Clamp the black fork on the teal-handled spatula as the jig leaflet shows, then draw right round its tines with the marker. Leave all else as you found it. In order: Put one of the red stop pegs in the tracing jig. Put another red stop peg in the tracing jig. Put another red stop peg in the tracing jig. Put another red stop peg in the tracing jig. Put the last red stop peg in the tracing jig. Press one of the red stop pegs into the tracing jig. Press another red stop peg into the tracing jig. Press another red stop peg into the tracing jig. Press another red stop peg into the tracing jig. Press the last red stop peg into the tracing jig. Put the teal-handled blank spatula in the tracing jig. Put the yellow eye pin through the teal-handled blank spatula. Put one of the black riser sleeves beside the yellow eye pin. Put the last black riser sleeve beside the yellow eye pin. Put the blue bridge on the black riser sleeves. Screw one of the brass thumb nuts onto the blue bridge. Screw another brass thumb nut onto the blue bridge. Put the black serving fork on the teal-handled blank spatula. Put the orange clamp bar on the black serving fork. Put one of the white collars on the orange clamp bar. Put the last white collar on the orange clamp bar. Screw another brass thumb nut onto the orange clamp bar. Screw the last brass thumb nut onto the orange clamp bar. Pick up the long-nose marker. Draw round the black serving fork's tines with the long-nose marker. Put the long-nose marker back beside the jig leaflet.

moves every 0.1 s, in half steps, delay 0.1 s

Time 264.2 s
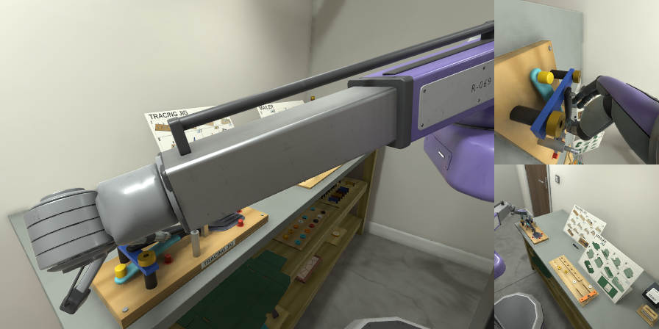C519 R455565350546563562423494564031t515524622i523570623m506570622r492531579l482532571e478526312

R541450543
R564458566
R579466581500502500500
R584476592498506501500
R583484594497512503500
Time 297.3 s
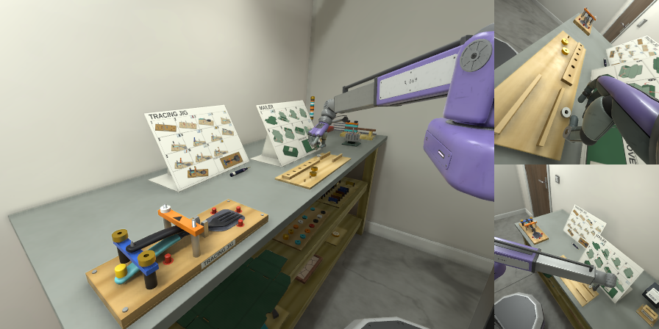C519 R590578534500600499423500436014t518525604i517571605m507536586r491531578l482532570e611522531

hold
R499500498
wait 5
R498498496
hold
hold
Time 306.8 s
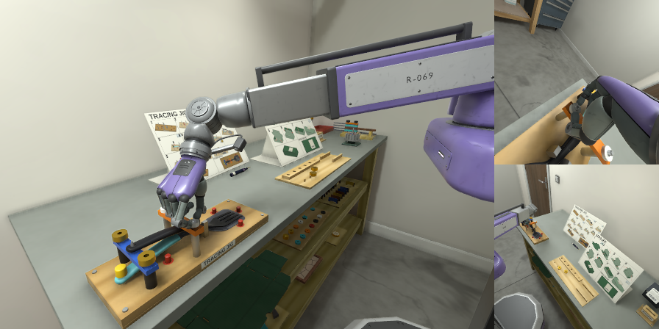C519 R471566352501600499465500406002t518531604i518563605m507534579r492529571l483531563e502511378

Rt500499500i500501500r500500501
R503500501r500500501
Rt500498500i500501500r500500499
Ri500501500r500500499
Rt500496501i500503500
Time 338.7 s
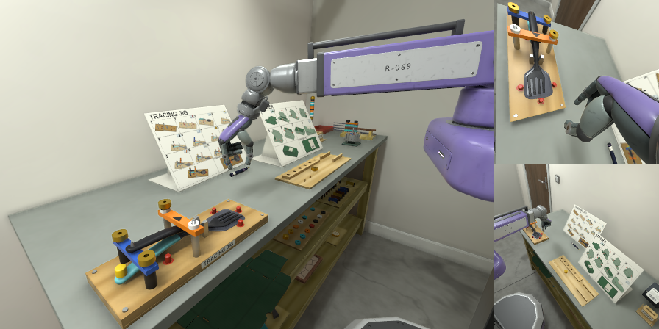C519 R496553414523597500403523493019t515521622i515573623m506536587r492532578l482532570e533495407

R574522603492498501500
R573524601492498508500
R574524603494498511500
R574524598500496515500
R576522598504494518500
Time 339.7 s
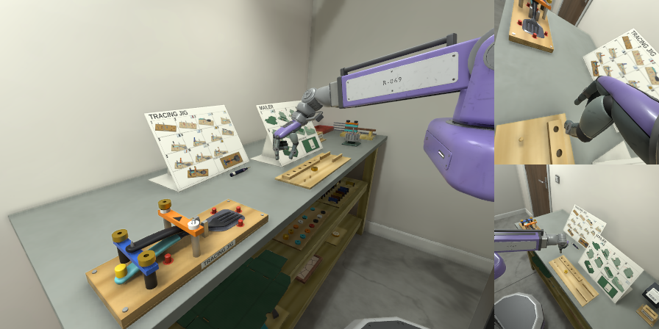C519 R538563465501600499401500484019t515521622i515573623m506536587r491532578l481532571e574508451

R607496564
R608500557
R603508551
R584526537
R558544522
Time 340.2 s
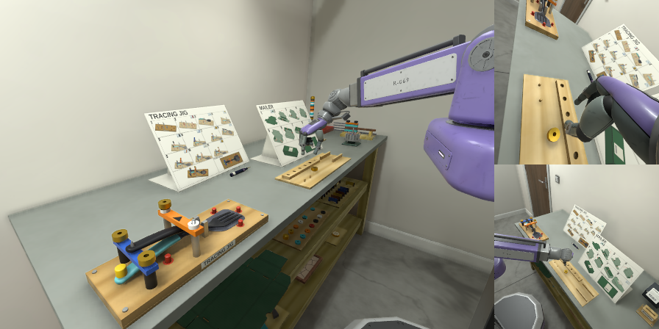C519 R566565480499600500401499483019t515521622i515573623m506536587r491532578l481532571e598509464

R529544511
R509534505
R500520500
hold
hold
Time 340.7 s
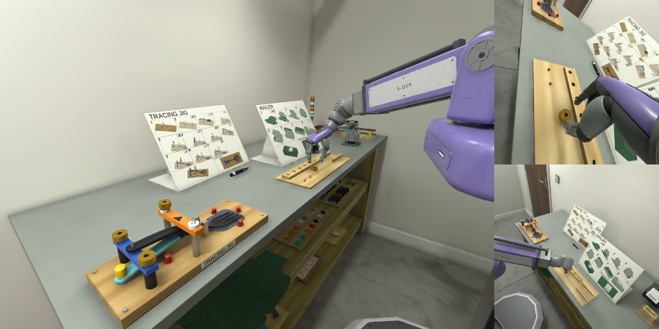C519 R571574483500600500401500483019t515521622i515573623m506536587r491532578l481532571e604516468

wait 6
R499502498
hold
R499500498
hold
hold
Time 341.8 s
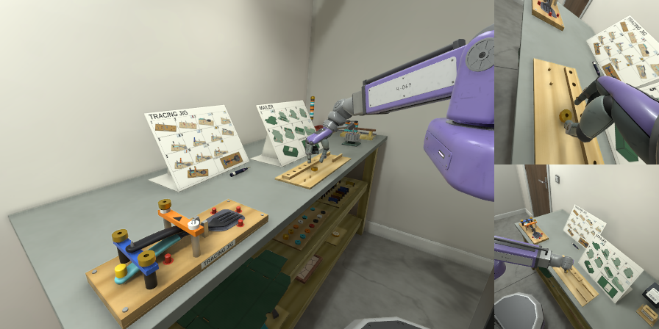C519 R571574482500600500401500483019t515521622i515573623m506536587r491532578l481532571e603517467

R500508500
R500520500
R500526500
R500526500t500501500
R500524500t500505500i500497500
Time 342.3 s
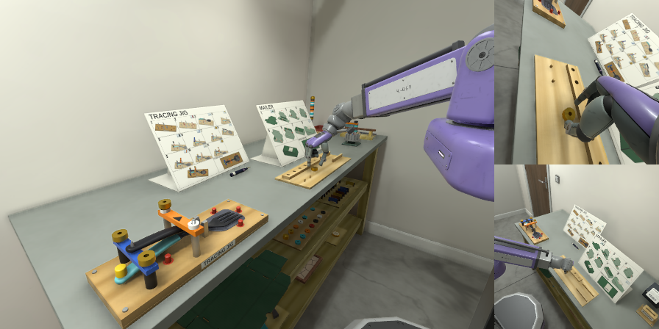C519 R571578482500600500401500483019t515521622i515573623m506536587r491532578l481532571e603520467

R500520500
R500512500t500504500i500497500
Rt500503500i500497500
Rt500503500i500497500
R500498500t500503500i500496500
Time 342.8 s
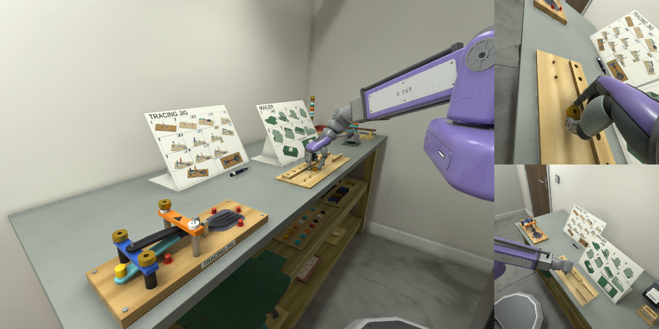C519 R571582482500600500401500483011t515527622i515569623m506536587r491532578l481532571e603523468

Rt500504500i500496500
Rt500499500i500499500
Rt500504499i500496500m500499498r500499498l501500499
Rt501507498i501493499m500498496r500499496l502499496
R500496500m500498496
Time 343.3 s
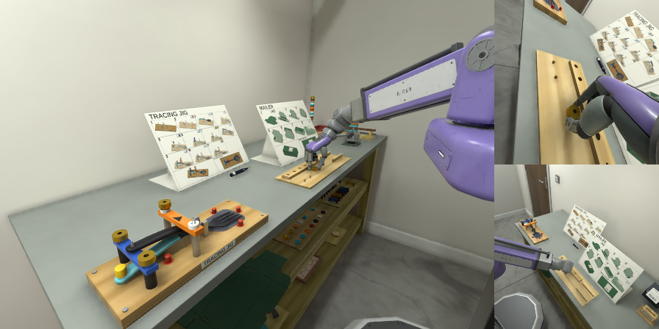C519 R571582482500600500401500483009t515528622i515567623m506536586r491531578l482532570e603523468

R500484500500498500500t501509498i501492499m500498496r500499496l502499496
R498466496498494501500m500498496r500499496l502500496
R489440490497486499500m500498496r500499496l501500496
R476422480497478497500m500499496r500499496l501500496
R454422459497472497500m501499496r500499496l501500497
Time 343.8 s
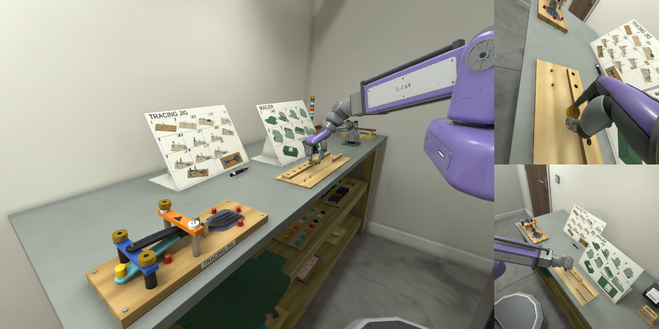C519 R569573481501600499403500476006t515529622i515566623m506533580r491530572l483531563e602518468

R433434438495468498500m501499496r500499496l501500497
R420452424496466500500m500500496r500499496
R414468420497468499500
R414478414498472501500
R415482411498474501500m500500498r500500497
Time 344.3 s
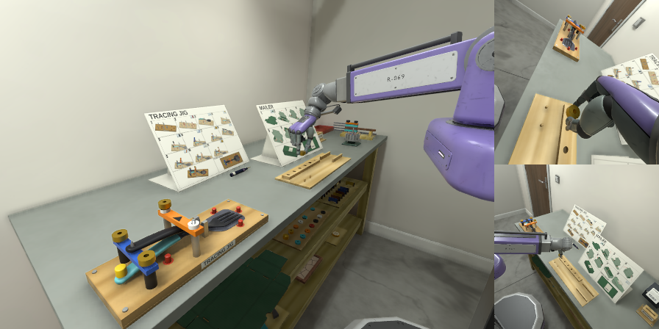C519 R550559463504600497414502449006t515528622i515566623m507532574r492528568l484531559e584505461

R416484408498476501500
R417484407499476503500
R421482406499478503500
R424480402499482503500
R426480402499484503500
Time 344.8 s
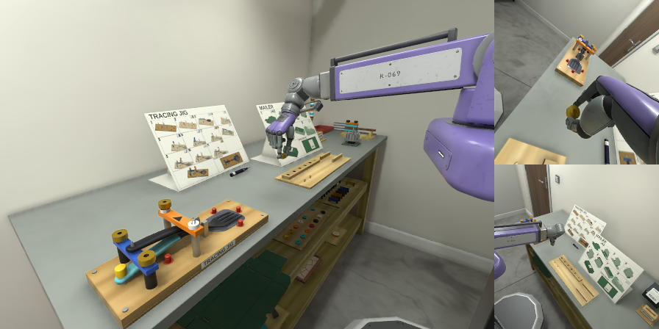C519 R528554439504600498427502432006t515528622i515566623m507533573r492528567l484531558e562501445

R428478401499484503500
R432478401499484503500
R433478398499486503500
R432478397499486503500
R433478398499486503500
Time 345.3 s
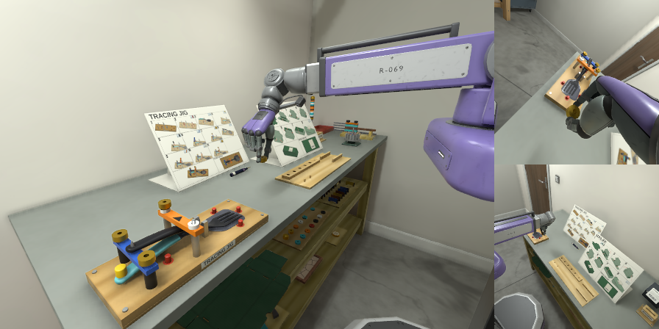C519 R509549412504600500438502422006t515528622i515566623m507533573r492528567l484531558e544496425

R435478398500488504500
R434478396498488505500
R436480395497486503500
R436482395499486503500
R437486397499486503500
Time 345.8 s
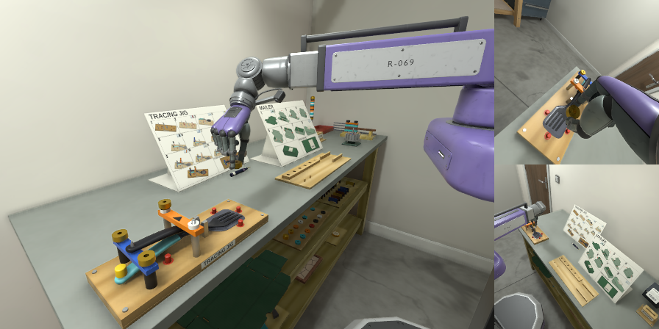C519 R491543384502600501448502414006t515528622i515566623m507533573r492528567l484531558e527492404

R439492396497486503500
R438504394497486503500
R439518398499486503500
R449538415499486503500
R463554436497488503500
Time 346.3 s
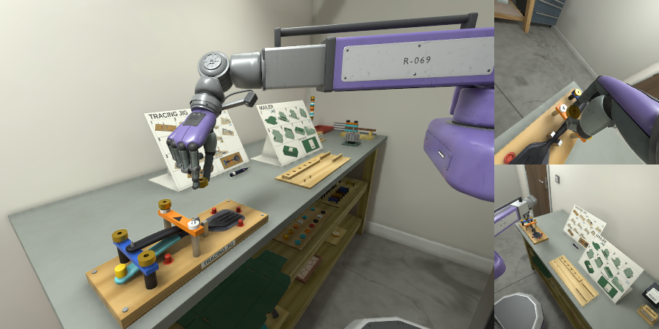C519 R475545357501600501460502408006t515528622i515566623m507533573r492528567l484531558e509492383

R480554465497492503500
R493542488
R499522498498498501500
hold
R503500501
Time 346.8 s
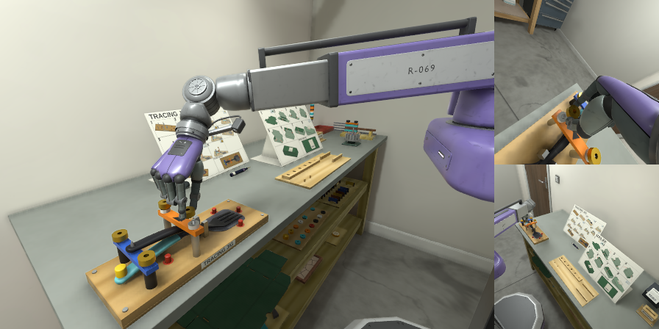C519 R470555350500600500465500406006t515528622i515566623m507533573r492528567l484531558e502502377

hold
hold
R501498502
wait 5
R503496503
hold
hold
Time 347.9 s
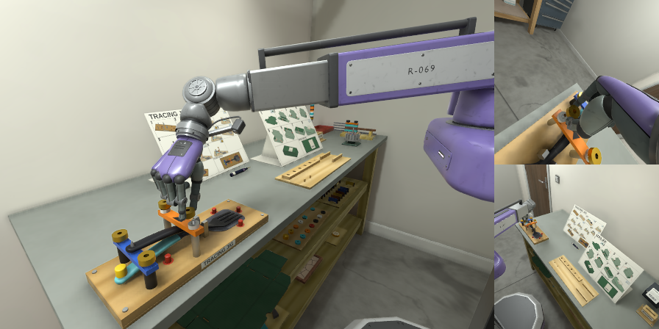C519 R470555351500600500465500406006t515528622i515566623m507533573r492528567l484531558e502502377

R503498501
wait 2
R506500504497500499500
R509502505495500498500
R511504506494500496500
R511504506494500496500
R509506505
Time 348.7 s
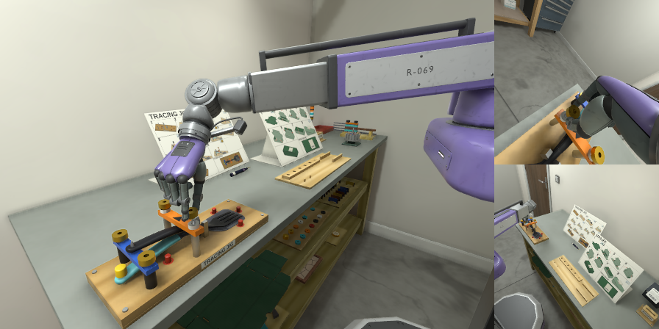C519 R472556351501600497465498406006t515528622i515566623m507533573r492528567l484531558e502503379

R505506502
R503506501
R500504500
R500502500
R503500501
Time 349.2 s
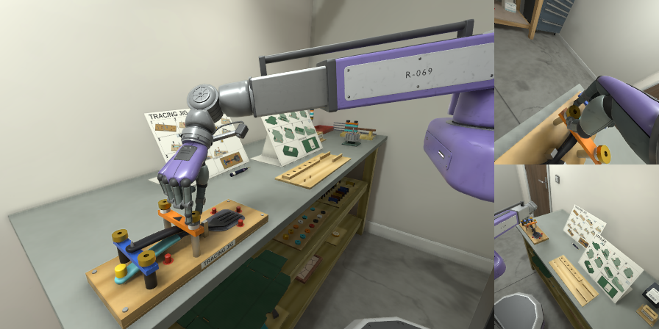C519 R473558352502600496465497406005t515529622i515566623m507533573r492528567l484531558e503506379

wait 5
Rt500504499i500497500r500500499
R501498502t500499500i500499500r500500501l501500500
Ri500501500r499500500l500500499
Rt500499500r500500499l499500500
Rt500499500i500501500r500500499l500500501
R503496501t500499500i500501500l500500501
Rt500495500i500505500m500500501r500500501
R503498501i500506500m500501503r500501504l500501504
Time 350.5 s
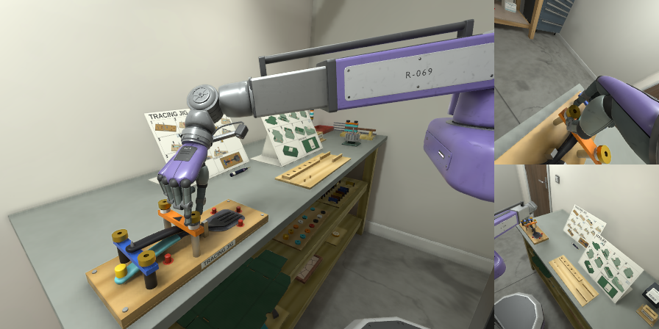C519 R473558352502600496465497406008t515527622i515568623m507533573r492528567l483531558e503506379

Ri500504500m500500507r500501506l500500505
Rt500499500i500501500m500502510r500502506l500499507
R502498504r500502506l499501507
R495498518503500503500m499503506l499502507
R487496534509500505500m499501503r499501503
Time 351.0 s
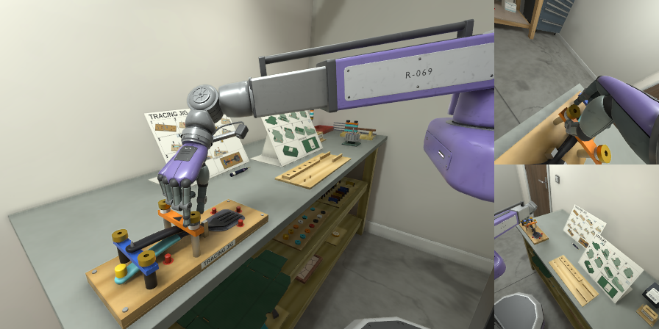C519 R473558352502600496465497406016t515523622i515573623m507534583r492531576l482531567e503506380

R492496541m500501503l500501503
R505498541m500501502
R523500532i500494499
R535500520i501492499
R542498501i501493499
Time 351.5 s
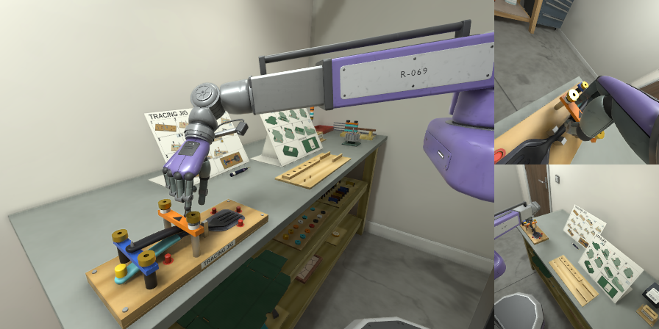C519 R472558362500600499465499406018t515523622i514575623m506536587r491531578l482532570e503505386

R542498481i501496500
R526498469
R506500464i500502501
R488498468i500505501
R474498476i499510501
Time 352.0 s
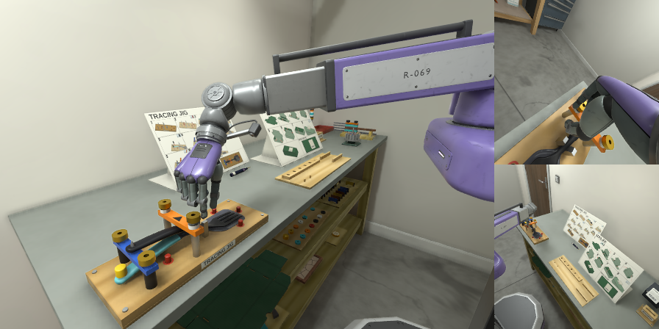C519 R479558355500600500466500406012t515523622i516564622m506536587r491531578l482532570e510505382

R464500494i498510501
R461500511i498510500
R471500528i498503500
R488498536
R507498536i499497499
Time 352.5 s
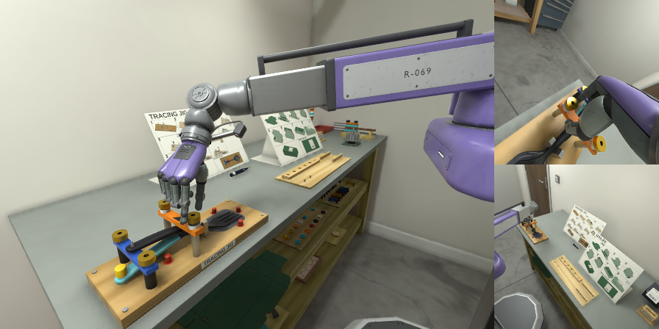C519 R471559357500600499466500406019t515523622i515578623m506536587r491531578l482532570e502505381

R523498532i500495499
R533498516i501492499
R543498498i501491500
R543498479i501495500
R527498466
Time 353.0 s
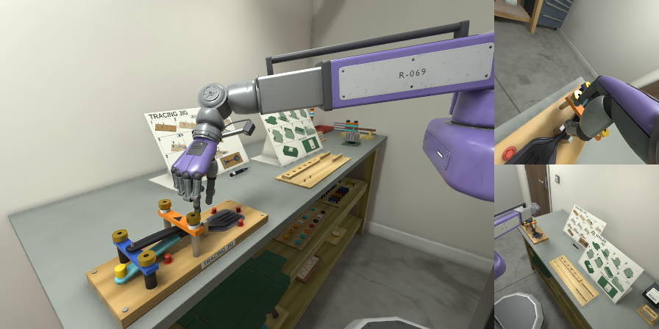C519 R477559361500600499465499406015t515523622i515569622m506536587r491531578l482532570e507505386

R504500465
R487500466i499505501
R473500479i499508501
R463500495i498510501
R460500513i497510501
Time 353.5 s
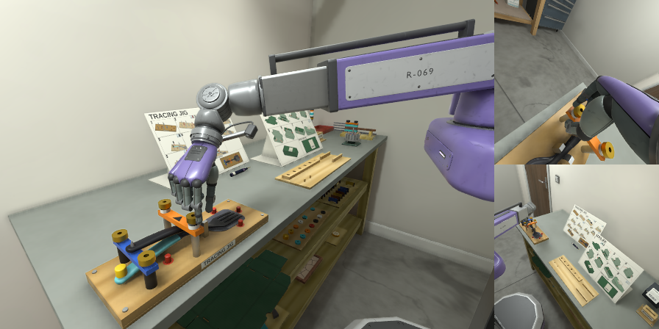C519 R476559353500600499466500406015t515523622i517570623m506536587r491531578l482532570e507505379

R469500529
R490498537i499499500
R508498538i500497500
R526498528i500495500
R538498516i501492500
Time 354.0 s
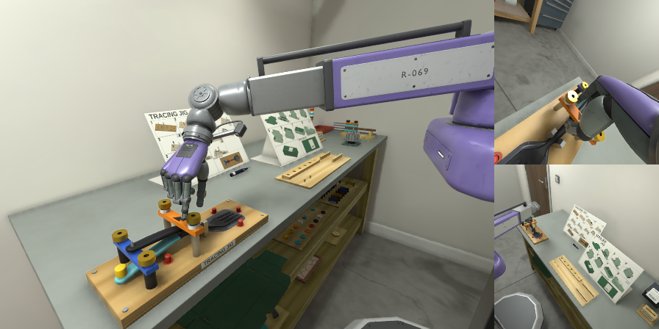C519 R472559361500600499465499406020t515523622i513579623m506537587r491531578l482532570e502505385

R542498497i501492500
R543498474i501493500
R524500465
R504500463i500502500
R484500470i500506500
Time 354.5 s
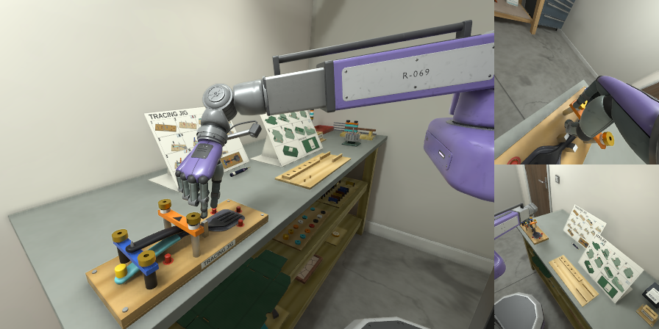C519 R479559357500600500465500406013t515523622i515565623m506536587r491531578l482532570e510505383

R471498480i499508500
R463498496i498510500
R459498516i497509500
R473500532
R491498539
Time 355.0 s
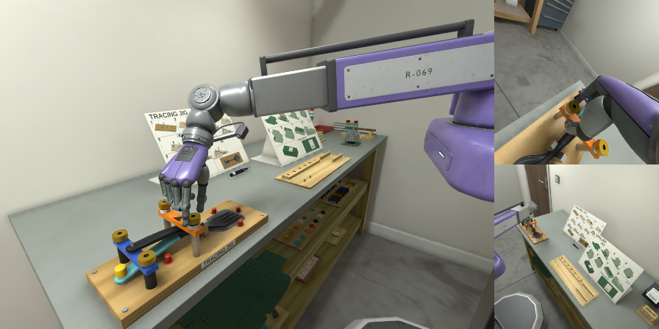C519 R471559355500600500466500406018t515523622i515576623m506536587r491531578l482532570e503505380

R511498535i500498500
R523498527i500495500
R523498516i501493500
R516498506i501491500
Ri501493500
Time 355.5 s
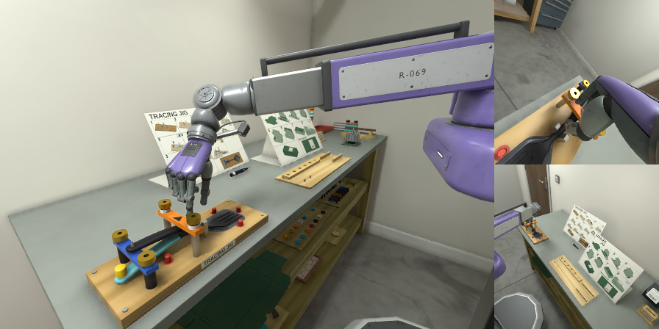C519 R473559362500600499465499407018t515523622i514574623m506536587r491531578l482532570e504505387

Ri501496500
hold
R504498500i501500500
hold
Ri501502501
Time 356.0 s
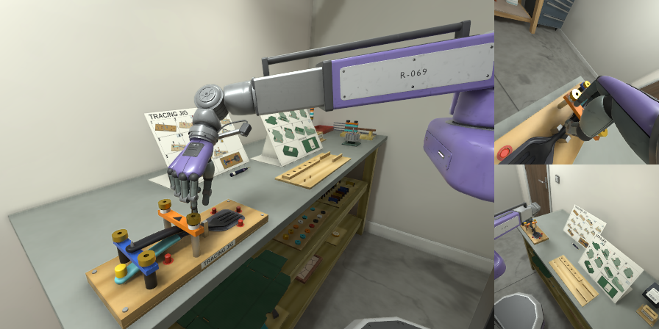C519 R474559362500600499465500406015t515523622i515569623m506536587r491531578l482532570e505505386

Ri500503501
Ri499503500
Ri499504500
R514498496
R527498492i499505500
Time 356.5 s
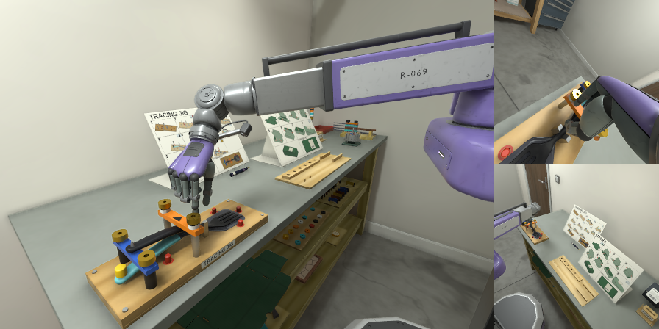C519 R474559362500600500465500406015t515523622i515569623m506536587r491531578l482532570e505505386

R529498483
R521498473i500506500
R507498466
R494500466i499509500
R478500475i499510500
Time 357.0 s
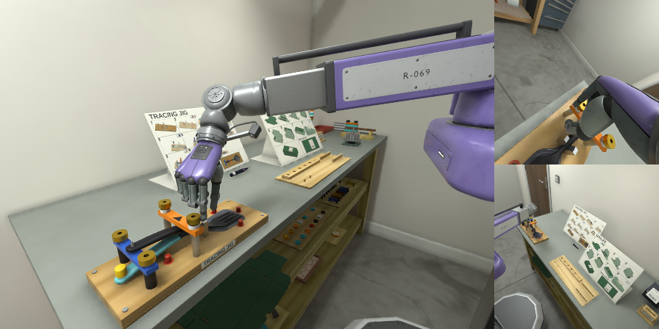C519 R479559356500600500466500406014t515523622i516568623m506536587r491531578l482532570e510505382

R470500487i498509500
R476498495
Ri499500500
Ri500496500
Ri501495500
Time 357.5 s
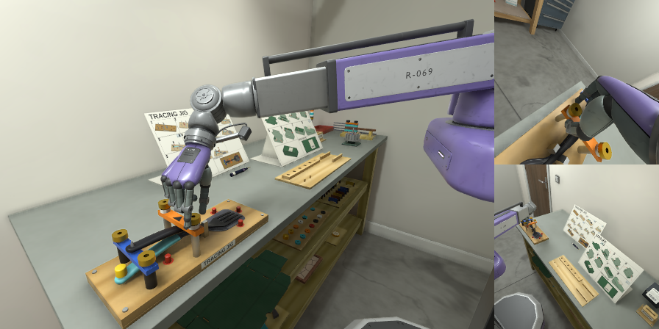C519 R474559353500600500465500406019t515523622i514577623m506536587r491531578l482532570e505506379

hold
R500498504
R496498506501500502500i500498500
R493498510
R491498510i500497500
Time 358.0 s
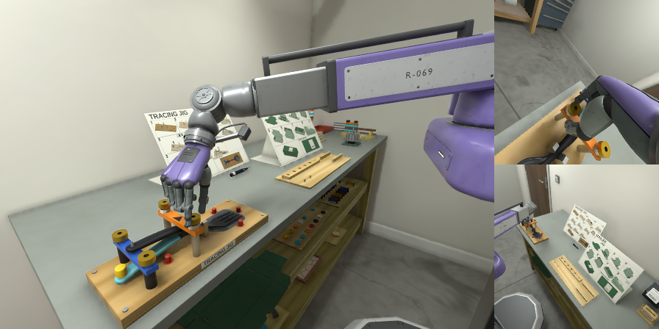C519 R473559353500600500466500406018t515523622i515575623m506536587r491531578l482532570e504506379

R493498510i500495500
R494498511
R495498513i500494500
R498498514i500493499
R499498513i500492499
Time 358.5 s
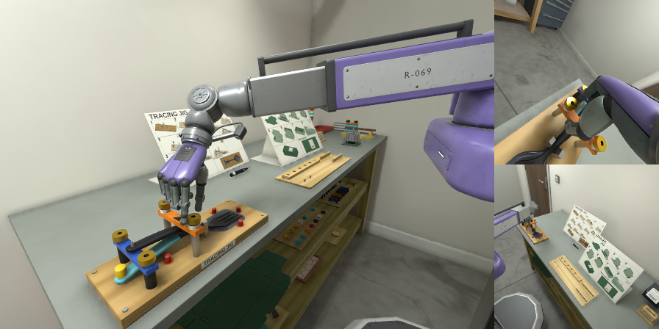C519 R471559356499600500466500406018t515523622i515575623m506536587r491531578l482532570e502506381

R502498514
R505498515i501492499
R506498515
R509498511
R511498510
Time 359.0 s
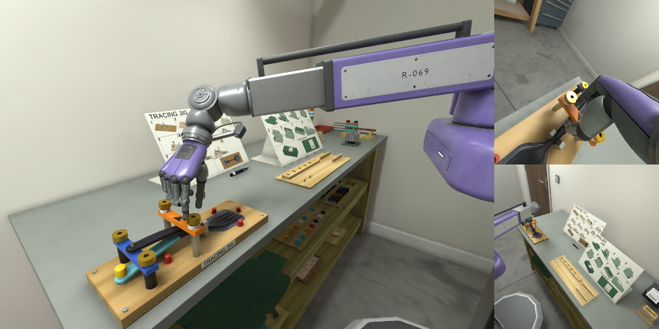C519 R471560359499600500465500406016t515523622i515570622m506537587r491531578l482532570e502506384

R513498510i501497500
R512498508i501499500
R511498506i500500501
Ri501501501
hold
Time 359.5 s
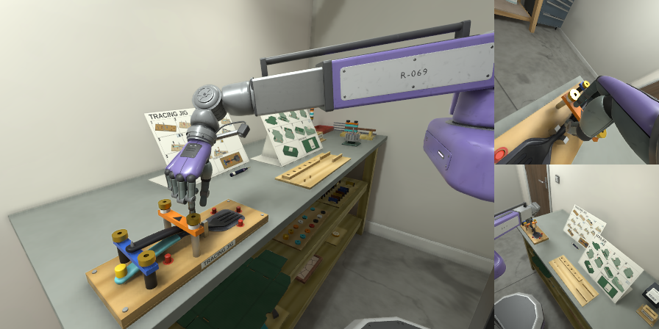C519 R473560361499600500465500406014t515523622i515568623m506536587r491531578l482532570e504506386

Ri501503500
Ri500504500
R501498502i500505500
R492498506t500499500i500506500
R484498498i500506500
R480498480
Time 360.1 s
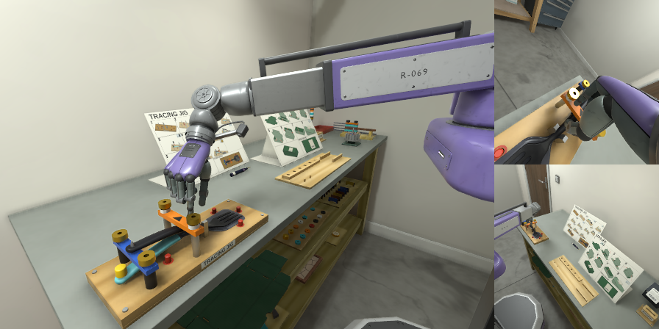C519 R471560362500600500465500406017t515523622i515572623m506536587r491531578l482532570e503506386

R487498466i500501500
R501498462i500499500
R515498465500500500500t500504500i500496500
R524500476t500505500i500494500
R522502486t500505500i500494500
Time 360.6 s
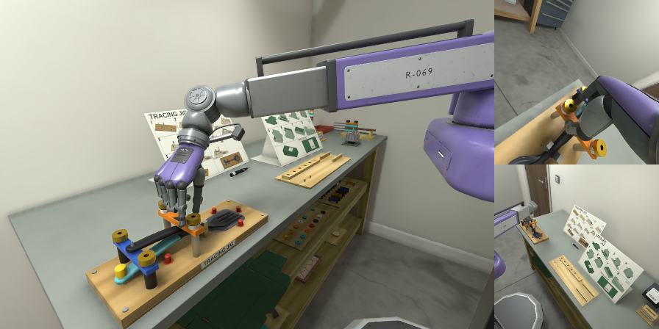C519 R471560353500600500465500406015t515524622i515572623m506536587r491531578l482532570e501506379

Rt500504500i500494499
R504500500t500504500i500499500
Rt500504500
Rt501511497i502487498m500499498r500500498l501500499
Rt503524490i505470492m500498496r501499496l501499497
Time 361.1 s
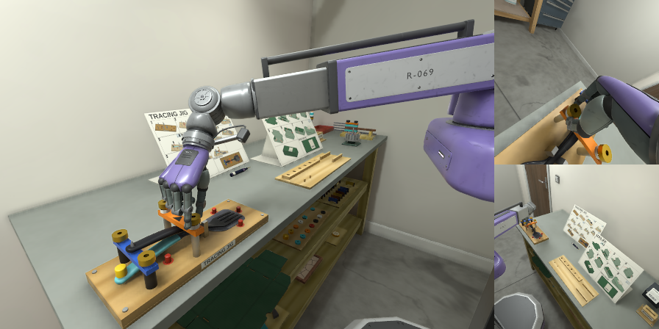C519 R473560352500600500465500406009t515529622i515569623m506536587r491531578l482532570e504506378

Rt505536481i508458483m500498496l502499496
Rt505535481m500498496r500499496l502499496
Rt506536482m500498496r500499496l502500496
R501498502500508500500m501498496r500499496l501500496
R501498502500522500500t506536481i508460483m501499496r500499496l501499496
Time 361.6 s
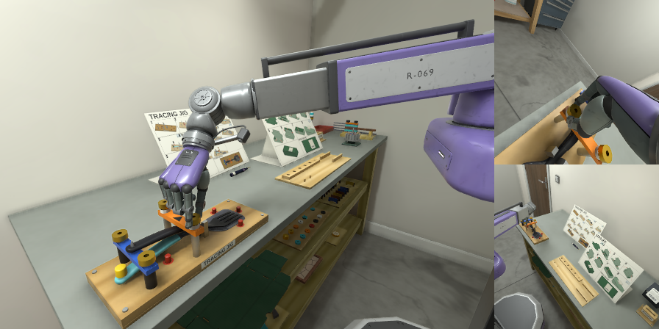C519 R473560352500600500465500406004t515531622i515566623m506533581r492530573l483531564e504506378

R503498503500534500500t505537480i508460482m500499496r500499496l501499496
R503498503500540500500i508459482m500499496r500499496l501500496
R503498501500540500500m500499496r500499496
R503498501501540502500m500499496r500499496
R501498502501540502500t507537480m500500496r500500496l500500499
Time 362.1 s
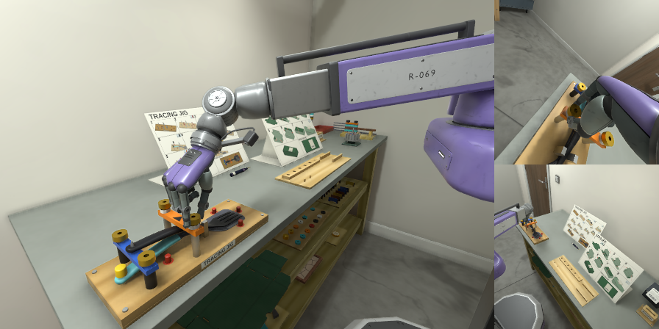C519 R473560352500600500437500422003t514531622i516566623m507532575r492528568l484531558e511506375

R501498502500540500500
R501498502500540500500
R502498504501540502500t509537480m500501498r500500497
R502498504501542502500
R502498504500540500500
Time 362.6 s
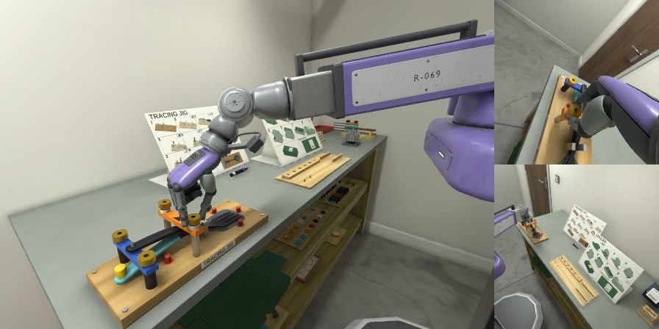C519 R473560352500600500413500450003t512531622i516566623m507532571r492528565l483531557e519506370

R502498504500540500500t511537480i507459482m500500499
R502498504501540502500
R502498504501542502500
R501498502500542500500
R502498504502536499500
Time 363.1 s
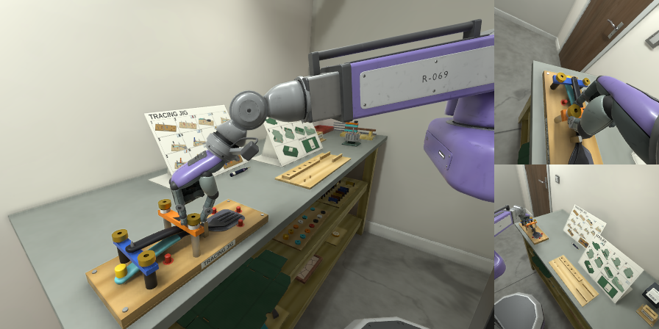C519 R473560351499600499401499484004t512531622i516566623m507533570r492528565l483531557e525506363

R502498504502526499500
R502498504500518500500t512538479
R502498499500514500500
R502498499500514500500
R502498499500514500500
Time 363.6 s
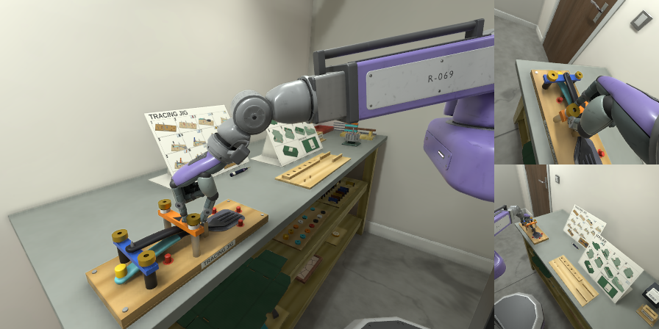C519 R473560352500600500400500504003t513531622i515565623m507533570r492528565l483531557e526506358

R502498499500518500500
R502498499500528500500
R502498499500536500500
R502498499500540500500
R503498501500542500500
